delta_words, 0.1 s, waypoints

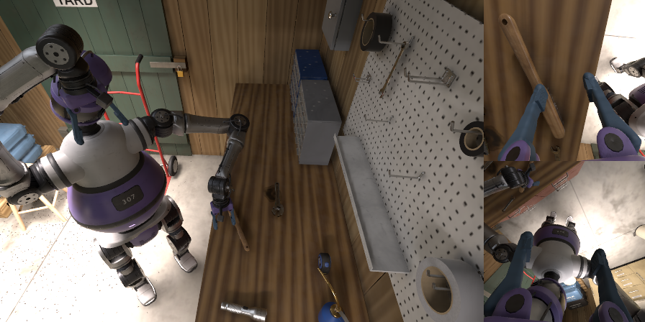R -360 421 531, 0 100 0, -76 1 -66, 100. L -81 996 604, 6 98 -20, -96 0 -29, 63. Camera 1061, 0 71 70, 100 1 0

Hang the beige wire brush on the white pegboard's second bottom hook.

R right 0 L right 22 away 28 ccw 3
